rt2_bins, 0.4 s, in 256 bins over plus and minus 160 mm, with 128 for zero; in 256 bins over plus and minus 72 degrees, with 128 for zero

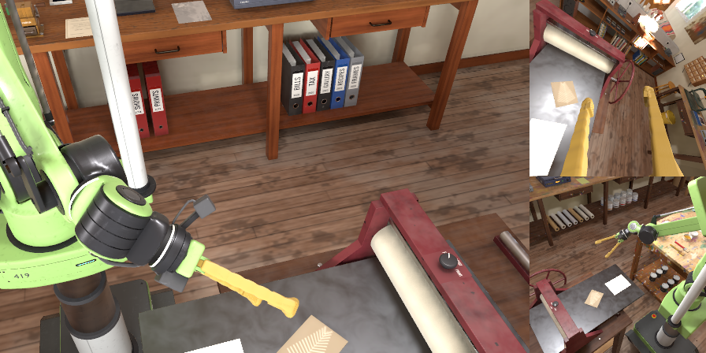R 574 379 1227, 31 76 -58, 70 23 68, 96. Camera 975 238 1864, -70 22 -68, 29 96 2

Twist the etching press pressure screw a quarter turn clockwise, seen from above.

0 146 196 103 109 115 136 0
